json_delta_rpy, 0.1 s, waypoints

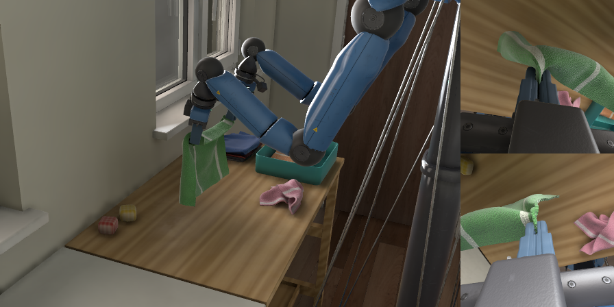R 547 -49 308, 21 18 -96, -21 -95 -22, 3. L 544 194 311, 26 -18 -95, 30 -92 25, 7. Base. Camera -154 1469 875, 39 -84 -39, -90 -43 4

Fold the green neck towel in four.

{"right": {"position": {"x": -0.3, "y": -0.1, "z": -0.7}, "rotation": {"roll": 0.1, "pitch": -0.1, "yaw": 0.2}, "grip": 0.00}, "left": {"position": {"x": -0.6, "y": 0.1, "z": -1.0}, "grip": 0.05}, "base": {"forward": -0.2, "left": 0.4, "turn_left": 0.0}}
